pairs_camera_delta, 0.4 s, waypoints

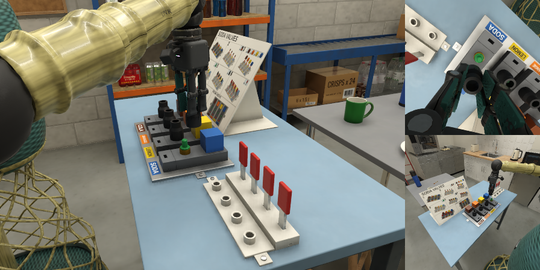R -25 -74 737, 5 91 42, -62 -30 72, 25. Base. Camera 405, -4 -91 -42

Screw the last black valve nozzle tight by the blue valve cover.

position x=-23 y=+24 z=+4 rotation rx=-0.8 ry=-15.9 rz=-6.8 grip=-25 | base forward=+0 left=+0 turn_left=+0.0
